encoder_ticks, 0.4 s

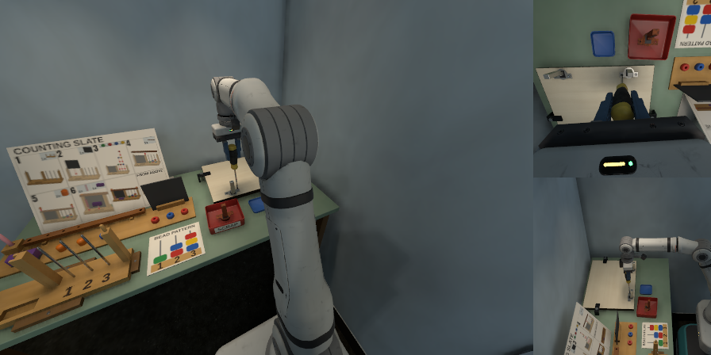R joints 2 18 75 0 87 -7, 591 -23 198, 0 0 -100, -7 100 0, 31. Torso joints 227. Base. Camera 3 113 515, 74 -34 -58, -42 -91 0
2075,2256,2902,2046,3037,1974,31,227,0,0,2048

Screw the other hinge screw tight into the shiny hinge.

2075,2258,2906,2045,3027,2590,0,227,0,0,2048
